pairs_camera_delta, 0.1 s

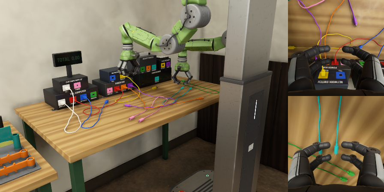R 249 -79 1643, 3 95 31, -93 -9 36, 24, tips 18 -20 130, 18 20 130, -18 20 130, -18 -20 130. L -87 -118 1441, 2 95 31, -75 22 -62, 27, tips 18 21 131, 18 -21 131, -18 -21 131, -18 21 131. Base. Camera 477, -2 -95 -31

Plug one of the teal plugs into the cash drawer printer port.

R: position x=-1 y=+5 z=+1 rotation rx=+0.0 ry=+1.0 rz=+0.3 grip=+1 thumb thumb_x=+0 thumb_y=+0 thumb_z=+0 index index_x=+0 index_y=+1 index_z=+0 middle middle_x=+0 middle_y=+0 middle_z=+0 ring ring_x=+0 ring_y=-1 ring_z=+0 | L: position x=+0 y=+0 z=+0 grip=+1 thumb thumb_x=+0 thumb_y=+1 thumb_z=+0 index index_x=+0 index_y=+0 index_z=+0 middle middle_x=+0 middle_y=-1 middle_z=+0 ring ring_x=+0 ring_y=+1 ring_z=+0 | base forward=+0 left=+0 turn_left=+0.0
